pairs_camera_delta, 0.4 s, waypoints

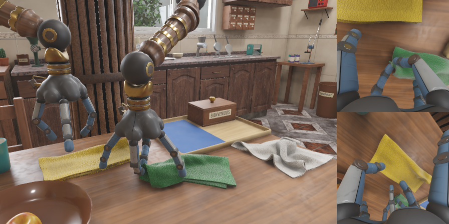R -304 64 708, 0 95 30, 91 -12 39, 66, tips 0 -43 179, 144 0 159, 0 43 179, -146 0 158. L -76 160 663, 0 95 32, 17 -31 93, 5, tips 0 14 176, 116 0 177, -2 -11 175, -116 0 177. Base. Camera 389, 0 -95 -30

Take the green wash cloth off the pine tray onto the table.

R: position x=+0 y=+0 z=+0 grip=+1 thumb thumb_x=+0 thumb_y=+0 thumb_z=+0 index index_x=+3 index_y=+0 index_z=-3 middle middle_x=+0 middle_y=+0 middle_z=+0 ring ring_x=+0 ring_y=+0 ring_z=+0 | L: position x=+0 y=+7 z=+2 rotation rx=+2.3 ry=+0.1 rz=-0.4 grip=-5 thumb thumb_x=+0 thumb_y=+0 thumb_z=+0 index index_x=+12 index_y=+0 index_z=-6 middle middle_x=+2 middle_y=+0 middle_z=-1 ring ring_x=-12 ring_y=+0 ring_z=-7 | base forward=+0 left=+0 turn_left=+0.0
